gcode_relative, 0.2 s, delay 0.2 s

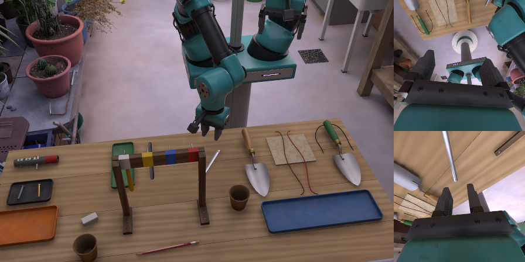R 618 -234 928, -1 -1 -100, -57 -82 1, 32. L 579 -40 1253, 0 0 -100, -43 -90 0, 94. Camera 1489 -413 1784, -71 11 -69, 16 99 -1

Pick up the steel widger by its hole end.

T1 G91 G1 X1.1 Y2.1 Z-25.3
